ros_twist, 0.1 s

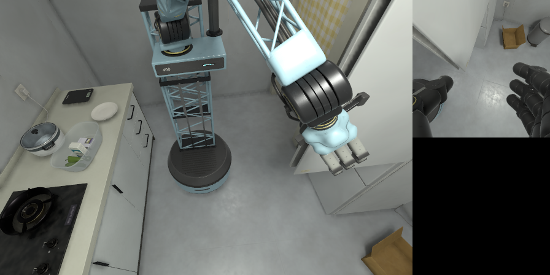R 734 435 515, -15 51 -85, 97 24 -2, 93, tips 0 -59 176, 30 58 178, 0 58 178, -30 58 178. Camera 1026 102 976, -62 -1 -78, 9 99 -8

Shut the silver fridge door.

twist: {linear: {x: -0.041, y: 0.078, z: 0.066}, angular: {x: 0.14, y: -0.02, z: 0.35}}
gripper: {position: 0.093}
thumb: {thumb_x: 0.000, thumb_y: 0.000, thumb_z: 0.000}
index: {index_x: 0.000, index_y: 0.000, index_z: 0.000}
middle: {middle_x: 0.000, middle_y: 0.000, middle_z: 0.000}
ring: {ring_x: 0.000, ring_y: 0.000, ring_z: 0.000}
